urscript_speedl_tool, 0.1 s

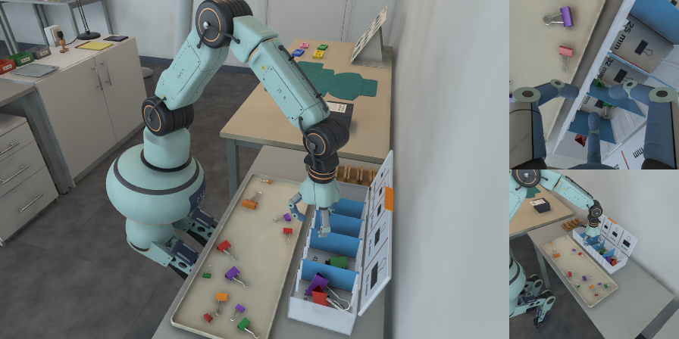R 151 628 636, 1 100 0, 93 -1 -37, 47, tips 0 -32 133, 27 16 133, -27 16 133. Base. Camera 714, 0 59 81, 100 0 0

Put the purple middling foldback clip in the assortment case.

speedl(in_tool([-0.165, -0.135, -0.004, 0.07, -0.04, 0.31]), a=5)
rq_move(168)
set_thumb([0.000, 0.000, 0.000])
set_index([0.000, 0.000, 0.000])
set_middle([0.000, 0.000, 0.000])
set_base([0.000, 0.000, 0.00])
